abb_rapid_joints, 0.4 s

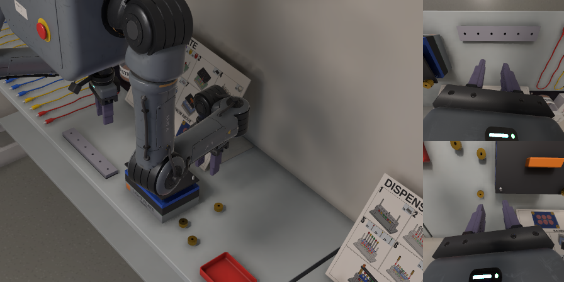R joints -7 2 -13 97 -81 -89 83, 297 -107 138, 0 1 -100, -20 98 1, 39. L joints -39 1 -1 118 -1 -79 -8, 202 240 130, 0 -1 -100, 18 98 -1, 36. Torso joints 728. Base. Camera -608 -1149 1381, 51 58 -64, 77 -63 4
T_ROB_R: MoveAbsJ [-7.0,2.3,-13.4,97.1,-80.8,-88.9,82.7], vmax, fine, tool0;
T_ROB_R: g_MoveTo 39.5;
T_ROB_L: MoveAbsJ [-38.7,0.7,-0.9,118.0,-1.5,-79.2,-7.6], vmax, fine, tool0;
T_ROB_L: g_MoveTo 36.2;
Set_torso [727.8];
Set_base [0.0,0.0,0.0];

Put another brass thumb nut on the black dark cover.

T_ROB_R: MoveAbsJ [-0.8,20.4,-31.7,88.8,-54.3,-68.7,66.0], vmax, fine, tool0;
T_ROB_L: MoveAbsJ [-38.7,0.8,-0.9,118.1,-1.4,-79.3,-7.5], vmax, fine, tool0;
Set_base [0.1,0.0,0.0];
